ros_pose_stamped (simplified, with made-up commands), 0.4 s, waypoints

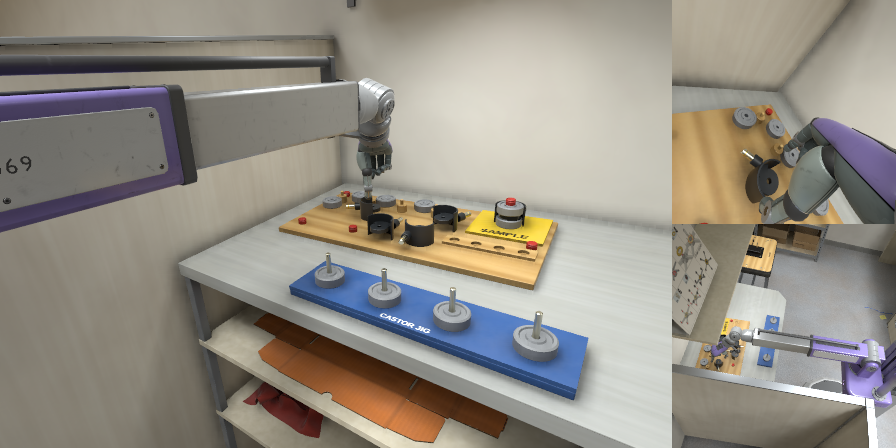R 920 52 85, 0 0 -100, 87 50 0, 42, tips 15 5 122, 15 89 122, 6 36 87, -9 32 78, -18 32 70. Base. Camera 167 -401 365, 74 55 -39, 57 -82 -7
pose: {position: {x: 0.9199, y: 0.0516, z: 0.0853}, orientation: {x: 0.502, y: 0.865, z: 0.001, w: 0.001}}
gripper: {position: 0.0423}
thumb: {thumb_x: 0.0151, thumb_y: 0.0053, thumb_z: 0.1221}
index: {index_x: 0.0150, index_y: 0.0890, index_z: 0.1222}
middle: {middle_x: 0.0063, middle_y: 0.0362, middle_z: 0.0870}
ring: {ring_x: -0.0086, ring_y: 0.0318, ring_z: 0.0784}
little: {little_x: -0.0181, little_y: 0.0324, little_z: 0.0703}
base: {forward: 0.0000, left: 0.0000, turn_left: 0.000}

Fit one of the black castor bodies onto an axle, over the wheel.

pose: {position: {x: 0.9202, y: 0.0505, z: 0.0632}, orientation: {x: 0.492, y: 0.870, z: 0.001, w: 0.000}}
gripper: {position: 0.0420}
thumb: {thumb_x: 0.0151, thumb_y: 0.0054, thumb_z: 0.1221}
index: {index_x: 0.0148, index_y: 0.0891, index_z: 0.1227}
middle: {middle_x: 0.0058, middle_y: 0.0360, middle_z: 0.0866}
ring: {ring_x: -0.0090, ring_y: 0.0312, ring_z: 0.0771}
little: {little_x: -0.0177, little_y: 0.0327, little_z: 0.0709}
